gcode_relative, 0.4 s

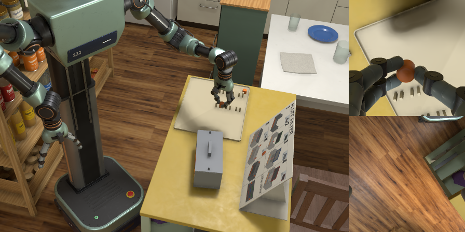R 371 -325 1142, 0 0 -100, 0 100 0, 126, tips 0 -75 146, 12 74 147, -12 74 147. L 464 426 1016, 4 1 -100, -98 -21 -4, 11, tips 0 16 144, 12 -12 146, -12 -13 146. Base. Camera 1339 -702 2288, -52 50 -70, 67 75 4

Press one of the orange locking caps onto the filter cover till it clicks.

T1 G91 G1 X0.0 Y-0.3 Z-0.1
T2 G91 G1 X39.8 Y-81.8 Z4.6 A-0.1 B0.1 C-8.2 S0.1
